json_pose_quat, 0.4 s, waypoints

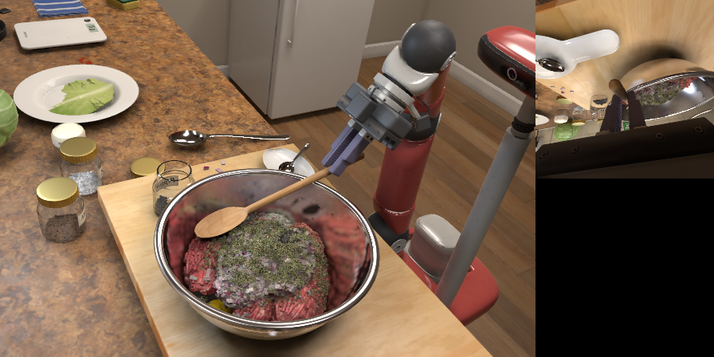R 433 178 1073, 59 1 -81, -1 100 0, 11. Camera 882 704 1555, -42 -67 -61, -88 47 10
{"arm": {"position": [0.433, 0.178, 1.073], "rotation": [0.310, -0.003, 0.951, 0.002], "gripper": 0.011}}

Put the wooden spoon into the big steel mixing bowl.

{"arm": {"position": [0.433, 0.177, 1.071], "rotation": [0.308, -0.004, 0.952, -0.001], "gripper": 0.024}}
